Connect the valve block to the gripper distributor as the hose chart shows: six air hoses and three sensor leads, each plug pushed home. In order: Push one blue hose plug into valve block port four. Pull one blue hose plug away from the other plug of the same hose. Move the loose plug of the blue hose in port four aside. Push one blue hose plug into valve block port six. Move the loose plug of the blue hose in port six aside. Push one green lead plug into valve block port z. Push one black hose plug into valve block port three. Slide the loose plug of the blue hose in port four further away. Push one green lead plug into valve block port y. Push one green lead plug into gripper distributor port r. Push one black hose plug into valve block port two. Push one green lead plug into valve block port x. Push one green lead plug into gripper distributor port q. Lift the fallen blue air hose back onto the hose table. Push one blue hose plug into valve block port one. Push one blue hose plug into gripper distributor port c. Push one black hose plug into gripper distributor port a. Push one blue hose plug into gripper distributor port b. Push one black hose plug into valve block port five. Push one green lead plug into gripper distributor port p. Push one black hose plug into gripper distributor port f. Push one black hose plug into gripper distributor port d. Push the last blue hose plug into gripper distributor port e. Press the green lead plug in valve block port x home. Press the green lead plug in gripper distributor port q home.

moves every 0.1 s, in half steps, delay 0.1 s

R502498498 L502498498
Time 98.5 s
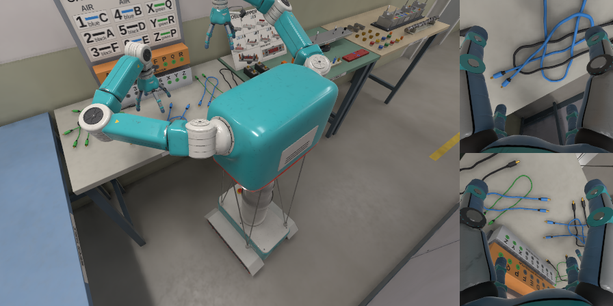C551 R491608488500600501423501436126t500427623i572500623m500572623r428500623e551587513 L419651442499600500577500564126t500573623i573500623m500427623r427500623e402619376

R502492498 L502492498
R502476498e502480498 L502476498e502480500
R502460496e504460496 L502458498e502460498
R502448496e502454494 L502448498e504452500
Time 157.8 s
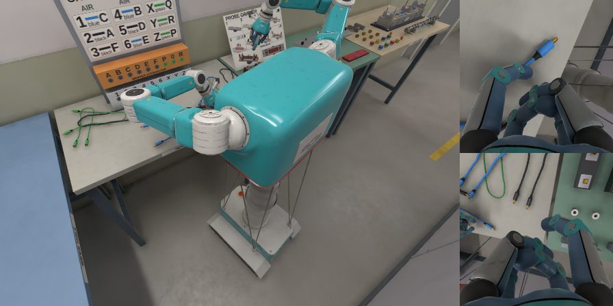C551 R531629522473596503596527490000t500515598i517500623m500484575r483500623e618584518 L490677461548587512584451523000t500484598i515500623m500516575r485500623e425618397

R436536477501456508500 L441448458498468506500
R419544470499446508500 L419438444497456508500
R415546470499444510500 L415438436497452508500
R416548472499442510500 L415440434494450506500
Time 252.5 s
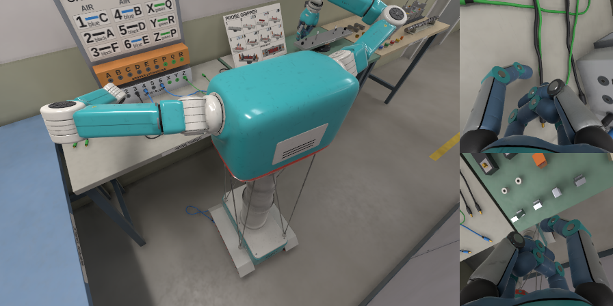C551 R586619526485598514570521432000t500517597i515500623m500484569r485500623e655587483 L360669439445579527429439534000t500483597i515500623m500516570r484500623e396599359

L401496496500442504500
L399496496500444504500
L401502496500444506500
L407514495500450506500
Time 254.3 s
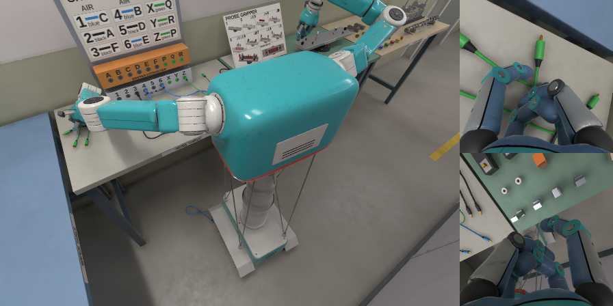C551 R586619526485598514570521432000t500517596i515500623m500484570r485500623e655587483 L323680435436577490424436488000t500483596i515500623m500516570r484500623e398618385

L483508491502504500500
L485512493
L488514495
L490516497
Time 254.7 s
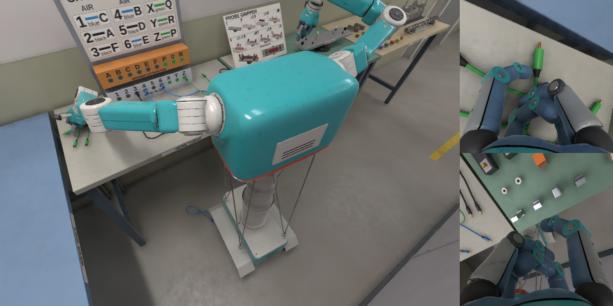C551 R586619526485598514570521432000t500517596i515500623m500484569r485500623e655587483 L320683433436577492424436489000t500483597i515500623m500516570r484500623e398619386

L492514499
L494510498
L496510498i500500502r500500501
Li501500503r499500502
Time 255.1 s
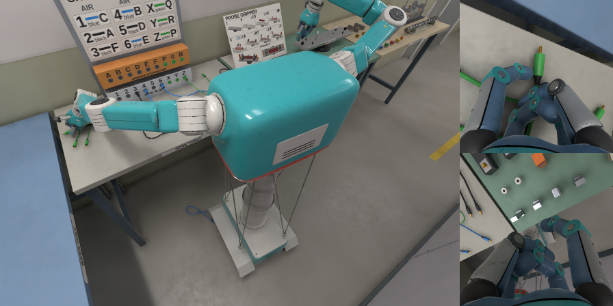C551 R586619526485598514570521432000t500517596i515500623m500484570r485500623e655587483 L318685433436577492424436489000t500483596i514500622m500516570r486500622e399621389

Lr498500503
Li504500503r496500503
Li506500503
Li488500495r513500495
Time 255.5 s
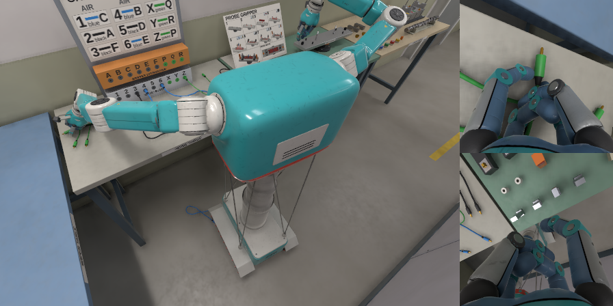C551 R587619526485598514570521432000t500517596i515500623m500484569r485500623e655587483 L318684433436576492424435489000t500483596i513500623m500516570r487500623e399621389

Li487500494r514500494
Lr512500494
Li496500499r502500499
Li493500496r505500497
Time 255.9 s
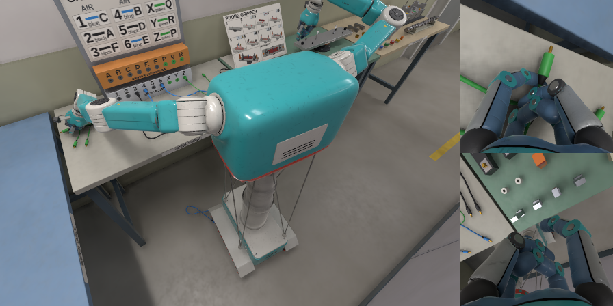C551 R586620526485598514570521432000t500517596i515500623m500484570r485500623e655587483 L317685433436576492424436489000t500483597i505500620m500516569r495500620e400622389

hold
hold
hold
hold
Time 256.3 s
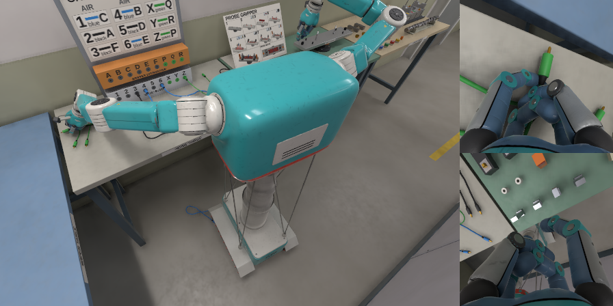C551 R586619526485598514570521432000t500517596i515500623m500484569r485500623e655587483 L317685433436576492424436489000t500483596i504500620m500516570r495500620e400622389

hold
Li508500503r493500500
Li510500503
Li512500504r493500500
Li514500506r493500500
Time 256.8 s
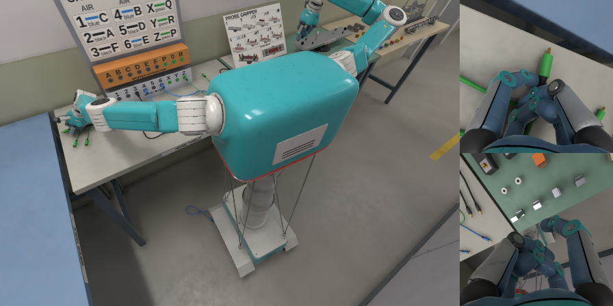C551 R586619526485598514570521432000t500517596i515500623m500484570r485500623e655587483 L317685433436576492424436489000t500483596i506500619m500516570r491500619e400622389

Li516500506r492500500
Li516500506m500501506r493500501
Lt500494489i516500506r498500502
Li516500506r501500502
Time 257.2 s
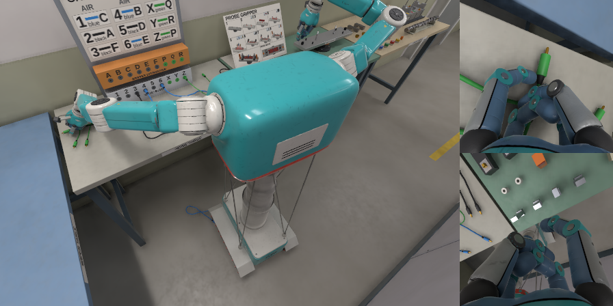C551 R586619526485598514570521432000t500517596i515500623m500484570r485500623e655587483 L317685434436576492424436489000t500483596i510500620m500516570r484500619e400622389

Li516500506
Lr503500500
Lr504500499
hold
Li513500505r501500500
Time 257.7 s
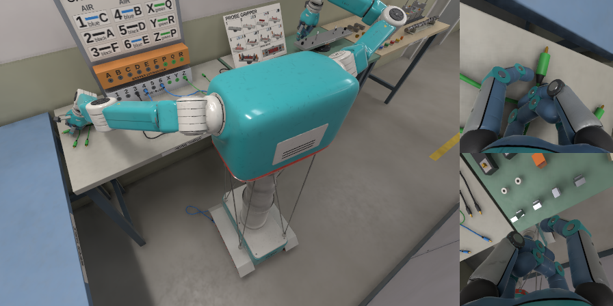C551 R586620526485598514570521432000t500517596i515500623m500484569r485500623e655587483 L318685434436576492424436489000t500483596i513500621m500516570r486500621e400622389

Li512500505r499500501
L501506492i511500505
L501502492r499500500
L503494492i510500505r499500500
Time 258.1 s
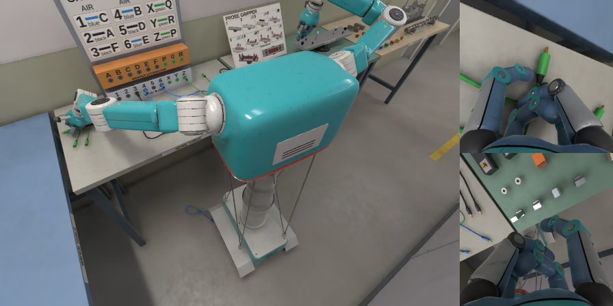C551 R586620526485598514570521432000t500517596i515500623m500484570r485500623e655587483 L318685434436576492424436489000t500483596i513500621m500516569r486500621e399622389

L508486495
L514480499i507500503
L520478500i498500500
L522484502i494500498r500500501
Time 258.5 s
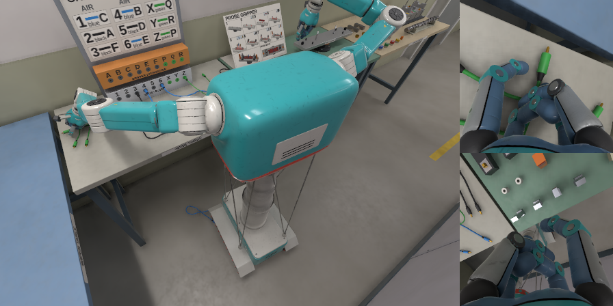C551 R586619526485598514570521432000t500517596i515500623m500484569r485500623e655587483 L319683433436577492424436489000t500483596i522500626m500516570r486500621e398619386

L516490501i493500498r500500502
L508494499i495500498
Lr500500501
hold
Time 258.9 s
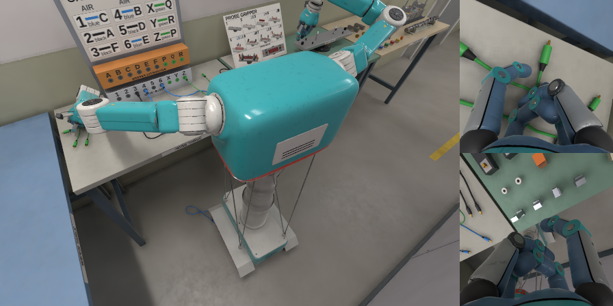C551 R586619526485598514570521432000t500517596i515500623m500484569r485500623e655587483 L323681434436577492424436489000t500483596i516500624m500516569r485500623e397617383

hold
L496498498500508500500
L492500499498516500500
L488502499498522500500
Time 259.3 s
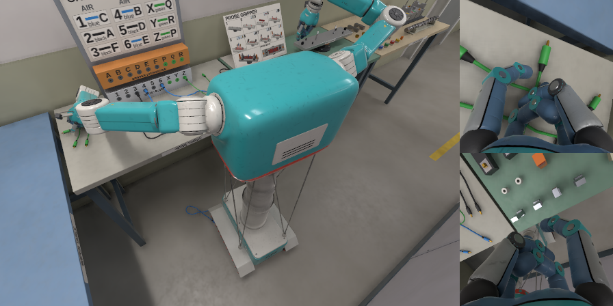C551 R586619526485598514570521432000t500517596i515500623m500484569r485500623e655587483 L322681433436577494424436492000t500483596i515500624m500516569r485500623e397617382

L484506499500524500500
L482508497500518500500
L484512499500510500500
L488512501
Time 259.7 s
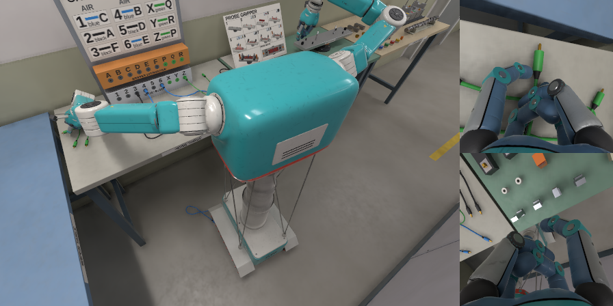C551 R586619526485598514570521432000t500517596i515500623m500484569r485500623e655587483 L318683434436577503423436504000t500483596i515500624m500516569r485500623e397618380

L490510501
L494504498
hold
hold
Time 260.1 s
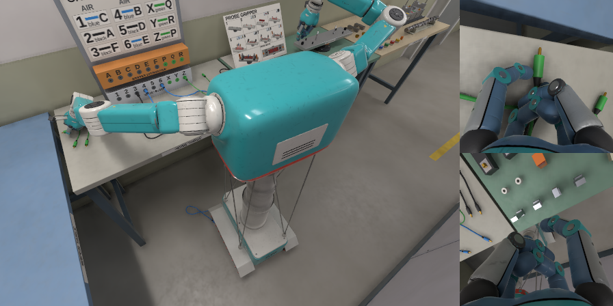C551 R586619526485598514570521432000t500517596i515500623m500484569r485500623e655587483 L316684434436577503424436505000t500483596i515500623m500516569r485500623e398620383

Li492500500r507500500
Li487500495r512500496
Li489500495r510500496
Li495499497r507499496
